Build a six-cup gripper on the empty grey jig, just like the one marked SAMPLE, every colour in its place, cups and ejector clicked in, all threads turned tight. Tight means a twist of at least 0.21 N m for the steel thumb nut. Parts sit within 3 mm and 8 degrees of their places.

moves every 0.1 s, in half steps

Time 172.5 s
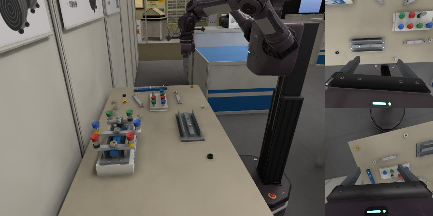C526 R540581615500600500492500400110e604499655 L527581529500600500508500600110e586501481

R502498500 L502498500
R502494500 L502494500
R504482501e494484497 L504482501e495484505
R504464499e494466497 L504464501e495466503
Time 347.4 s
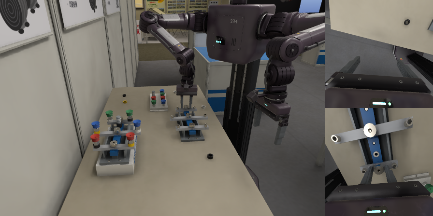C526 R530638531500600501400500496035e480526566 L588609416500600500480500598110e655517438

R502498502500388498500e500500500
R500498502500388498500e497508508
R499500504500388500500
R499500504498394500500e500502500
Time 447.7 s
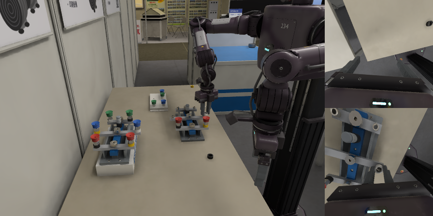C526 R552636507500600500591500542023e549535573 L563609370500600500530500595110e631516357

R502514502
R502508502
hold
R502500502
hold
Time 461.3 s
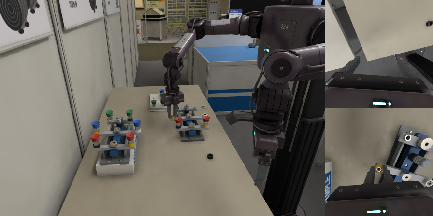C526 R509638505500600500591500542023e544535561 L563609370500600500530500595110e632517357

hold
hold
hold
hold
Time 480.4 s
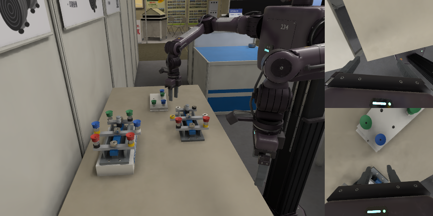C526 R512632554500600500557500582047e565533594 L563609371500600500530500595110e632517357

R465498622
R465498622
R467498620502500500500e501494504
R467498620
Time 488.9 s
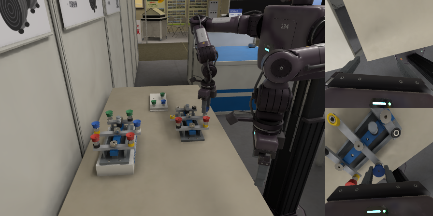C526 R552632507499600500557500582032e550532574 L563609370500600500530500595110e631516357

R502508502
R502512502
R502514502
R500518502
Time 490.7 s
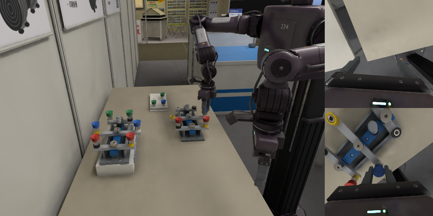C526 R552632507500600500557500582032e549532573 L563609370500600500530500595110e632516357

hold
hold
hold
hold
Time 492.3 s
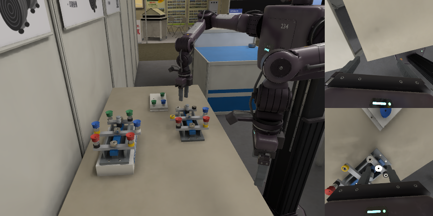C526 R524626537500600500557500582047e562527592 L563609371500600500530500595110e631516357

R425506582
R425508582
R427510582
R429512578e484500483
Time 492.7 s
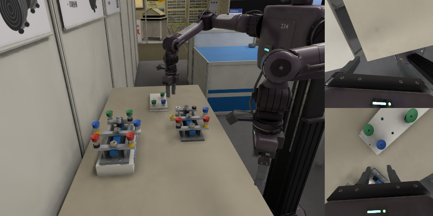C526 R507628555500600500557500582047e563528593 L563609371500600500530500595110e631516357

R440518564e479502479
R454524548500500502500e479508479
R475526531
R488522514
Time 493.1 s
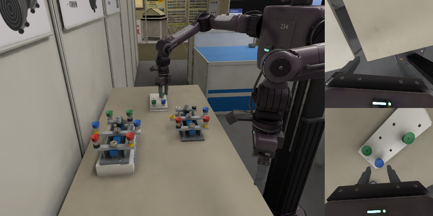C526 R498634564500600499557501582047e560529589 L563609371500600500530500595110e632516357

R497514506
hold
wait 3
R504498499
R505498497
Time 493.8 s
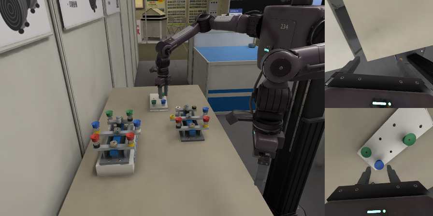C526 R498635564499600500557501582047e560530589 L563609371500600500530500595110e632516357

hold
hold
R502498500
hold
R502506500
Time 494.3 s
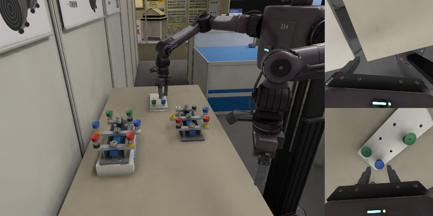C526 R498635564499600500557501582047e560530589 L563609371500600500530500595110e632516357

R502522502
R504538503
R504546503500500498500
R504540503
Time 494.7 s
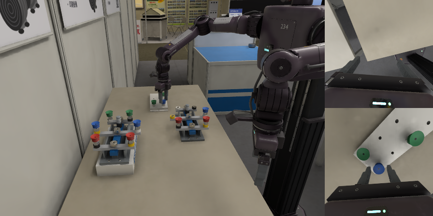C526 R498644564501600500557500582047e558533586 L563609371500600500530500595110e632516357

R502528500
R502516500
hold
hold
hold
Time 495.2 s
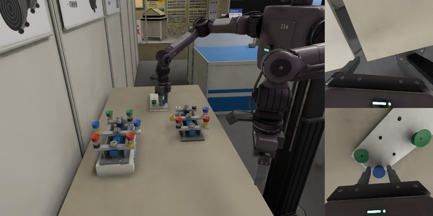C526 R498647564500600500557500582047e557536585 L563609371500600500530500595110e632516357

R502498500500500500460
R502498500500500500460
R502498500500500500460
R502498500500500502460
hold
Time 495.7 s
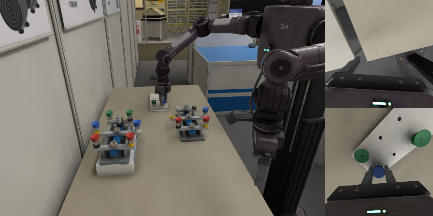C526 R498647564500600500557500582032e557535585 L563609371500600500530500595110e632516357

hold
R502490500
R502474498
R506454485
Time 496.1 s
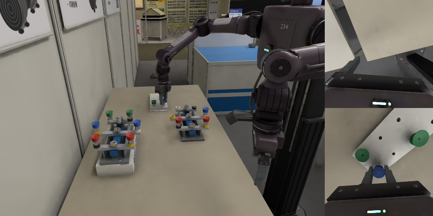C526 R498644564500600500557500582032e558534586 L563609371500600500530500595110e632516357

R510434459
R517430430
R521442404e480476475 Le491498503
R523456386502500498500e470482461
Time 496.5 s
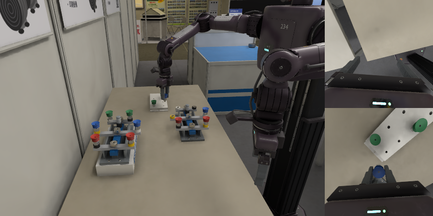C526 R501631550499600499557501582032e557529586 L563609371500600500530500595110e632516357

R524464380e465490450
R526468381e464488444
R526468383 Le496504499
R525472390
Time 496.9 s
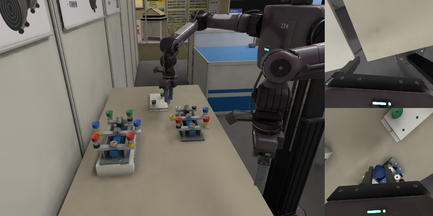C526 R506624523500600501557500582032e550526575 L563609370500600500530500595110e632516357

R521480402
R515490425
R511502453
R508506477
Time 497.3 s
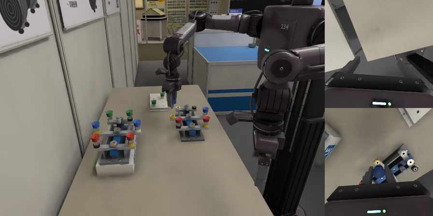C526 R509621506500600501557499582032e546527565 L563609370500600500530500595110e632517357

R505502493
hold
R502498502
hold
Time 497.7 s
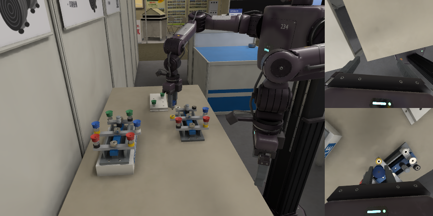C526 R509622505500600500557500582032e545527564 L563609370500600500530500595110e632517357

hold
hold
R501500504
R501500506
hold
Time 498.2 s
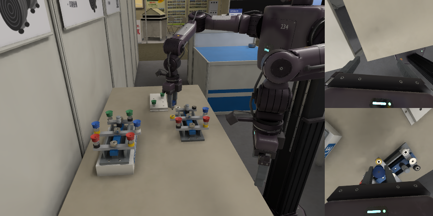C526 R509622505500600500557500582032e545527564 L563609370500600500530500595110e632517357

hold
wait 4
R502510500
R504522501
R504532501
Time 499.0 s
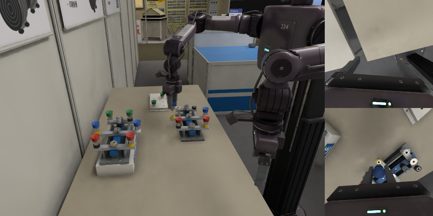C526 R509625505500600501557499582032e545528563 L563609370500600500530500595110e632517357

R502536502e494512489
R502528502498500502500
R502518502
R504514503
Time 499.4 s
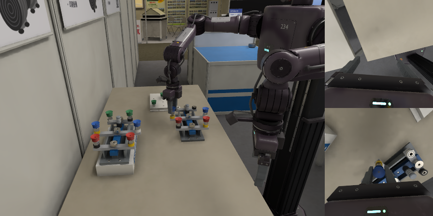C526 R509631505500600500557500582032e545530563 L563609370500600500530500595110e632517357

R502512502
hold
hold
hold
hold
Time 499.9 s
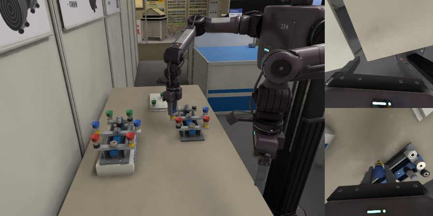C526 R509633505500600500557500582032e545531562 L563609370500600500530500595110e632517357

R502504502
R502508502
R502510502
R504514503
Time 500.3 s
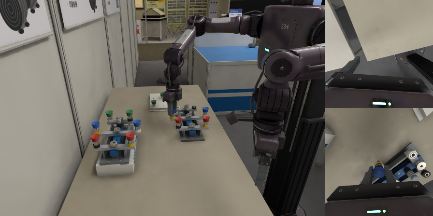C526 R509633505499600500557501582032e545532562 L563609370500600500530500595110e632517357

R504518503
R504520503
R504520503
R506516501
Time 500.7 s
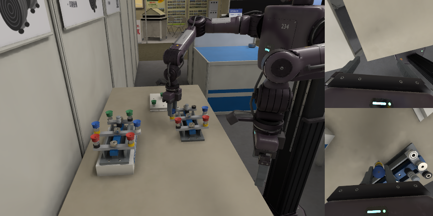C526 R509634505499600500557501582032e545532562 L563609370500600500530500595110e631516357

R506508501
R506500501
R506496501
R506494501
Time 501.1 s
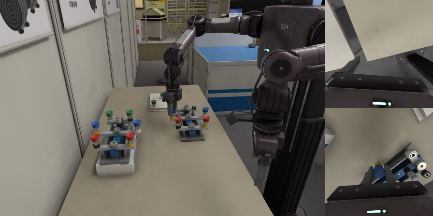C526 R509633505499600500557501582032e545532562 L563609370500600500530500595110e632517357

hold
hold
R504498503500500498515
hold
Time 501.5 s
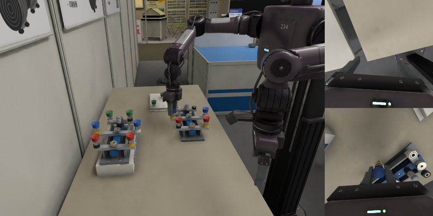C526 R509633505499600499557501582032e545532563 L563609370500600500530500595110e632517357

R504500503
hold
hold
hold
R502498502
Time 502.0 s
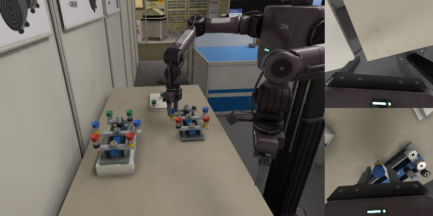C526 R509633505500600500557501582047e545532562 L563609370500600500530500595110e632517357

R502492502
R502480502
R500466510
R496452538
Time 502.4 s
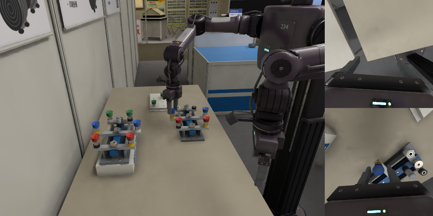C526 R509631505500600500557500582047e545530564 L563609370500600500530500595110e632517357

R492450568
R487470599
R486496619e531488559
R485510625e532496553
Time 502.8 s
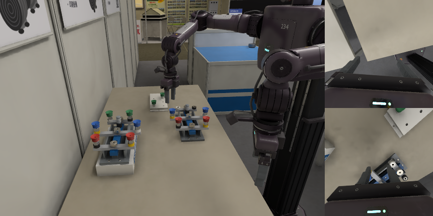C526 R506623525500600500557500582047e552526577 L563609371500600500530500595110e632516357

R483512625502500500500
R485516625
R483514623
R485516625
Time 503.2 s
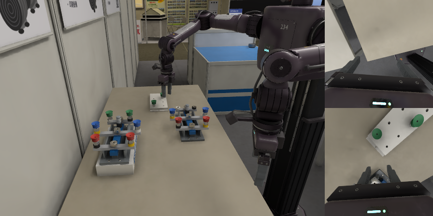C526 R502626552500600500557500582047e560527589 L563609371500600500530500595110e632517357

R483514623500500500500
R483514623e512502512
R486516619
R486516607
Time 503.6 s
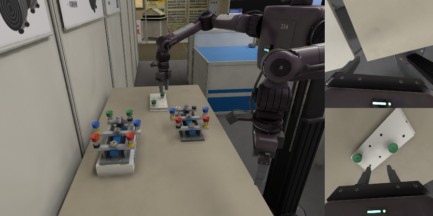C526 R498630579500600500557500582047e564528594 L563609371500600500530500595110e632517357

R491518588
R493516560
R497516534
R500510514
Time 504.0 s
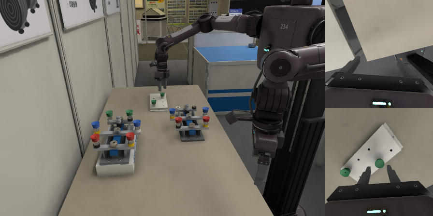C526 R496634593500600500557500582047e563531593 L563609371500600500530500595110e632517357

hold
hold
hold
hold
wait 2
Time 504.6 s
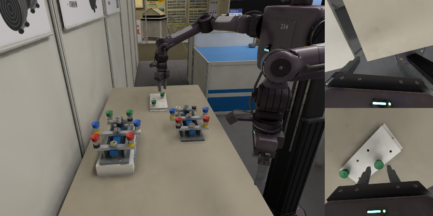C526 R496635594500600500557500582047e563531593 L563609371500600500530500595110e632517357

R503496496500500498500
hold
hold
hold
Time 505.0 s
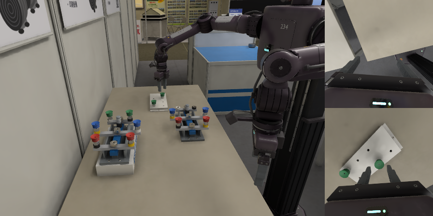C526 R496635594501600500557499582047e563531592 L563609371500600500530500595110e632517357

R504516501500500502500
R504532501
R504542501
R502544498500500502500
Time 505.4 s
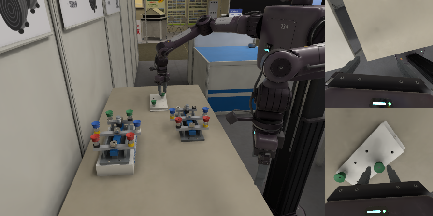C526 R496642594500600500557500582047e562534591 L563609371500600500530500595110e632517357

R504536499
R502522498
R502510500
hold
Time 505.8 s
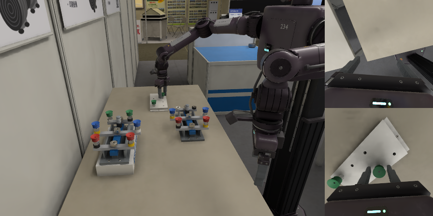C526 R496647594500600500557500582047e561537590 L563609371500600500530500595110e632517357

hold
R504498499500500500460
R504498499500500500460
R502498500500500500460
hold
R502498500500500500460
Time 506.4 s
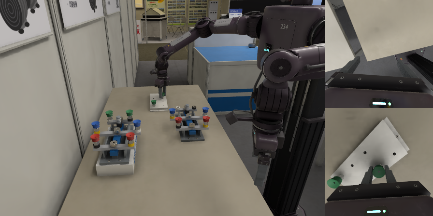C526 R496647594500600500557500582032e561537590 L563609371500600500530500595110e632517357

hold
R504496499
R504484499
R505468495
